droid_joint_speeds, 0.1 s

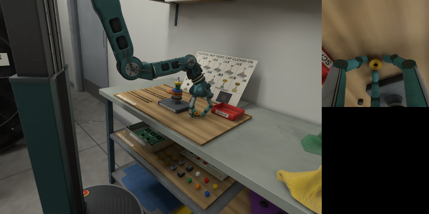R joints -12 12 88 -24 -68 -142, 507 47 30, 0 0 -100, -91 41 0, 46, tips 0 -31 153, 28 16 153, -27 15 153. Torso joints 760. Base. Camera 153 -738 398, 20 90 -38, 98 -19 6

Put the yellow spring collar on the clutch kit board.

[0.00, 0.01, 0.25, 0.04, -0.24, -0.11, 0.69, 0.000, 0.000, 0.000, 0.000, 0.000, 0.000, 0.000, 0.000, 0.000, 0.000, 0.000, 0.000, 0.00]
